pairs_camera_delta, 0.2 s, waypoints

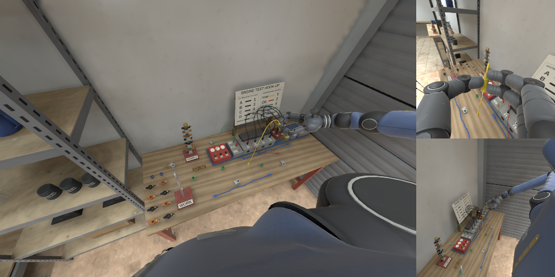R 377 -73 737, -90 4 43, 27 -73 63, 3, tips 0 -15 159, 15 11 161, -15 12 160. Base. Camera 1011, -1 -66 -75

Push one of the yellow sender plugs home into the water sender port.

position x=+0 y=+0 z=+1 rotation rx=+0.0 ry=+0.0 rz=-0.1 grip=-3 thumb thumb_x=+0 thumb_y=+16 thumb_z=-10 index index_x=+0 index_y=-13 index_z=-8 middle middle_x=+0 middle_y=-14 middle_z=-8 | base forward=+0 left=+0 turn_left=+0.0
